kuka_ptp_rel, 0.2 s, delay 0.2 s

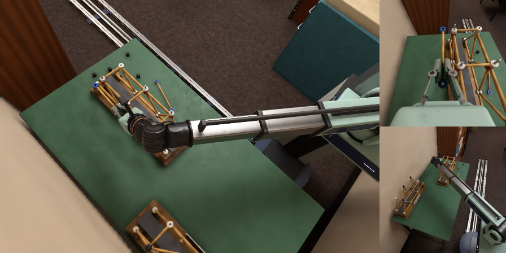R joints 36 93 199 199 -52 -64 -113, 730 -702 226, -4 -85 -53, -100 4 1, 7. Torso joints 627. Base. Camera 899 -334 1012, -35 -17 -92, -68 72 12

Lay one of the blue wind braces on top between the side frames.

PTP_REL {A1 1.91, A2 -0.05, A3 -32.6, A4 -32.7, A5 7.75, A6 7.81, A7 -10.59}
GRIP(0.0)
